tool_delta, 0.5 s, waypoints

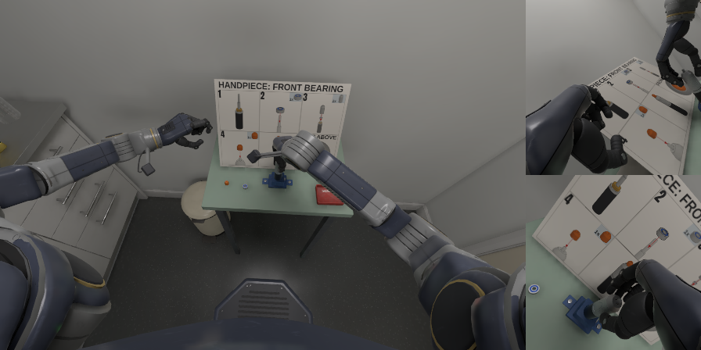R 52 575 395, -1 100 0, -14 0 99, 30, tips 15 24 124, 22 69 126, 4 70 125, -12 70 122, -28 72 109. L -175 530 466, 62 71 34, -62 71 -34, 16, tips 17 -25 106, 17 -69 108, 6 -43 75, -10 -40 66, -22 -39 59. Base. Head 3 58. Camera 693, 0 85 52, 100 0 0

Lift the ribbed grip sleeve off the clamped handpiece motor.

R500500501500499619499t500502500i500497499m500498500r500498500l500498500 L499500500500500500501t500500500m500500499r500500499l500500500 B500500500
